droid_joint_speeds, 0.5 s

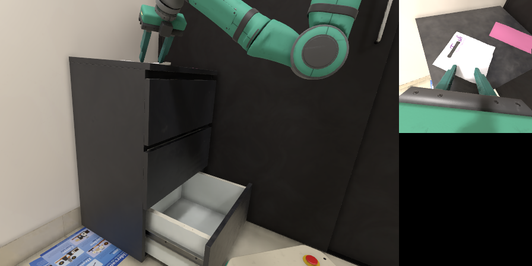R joints -61 0 7 122 -26 -87 -147, 466 359 776, 66 17 -73, 25 -97 0, 56. Camera -329 414 746, 92 -29 -27, -28 -96 9

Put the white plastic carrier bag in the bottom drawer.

[0.00, 0.00, -0.01, 0.00, -0.01, 0.00, 0.01, 0.59]
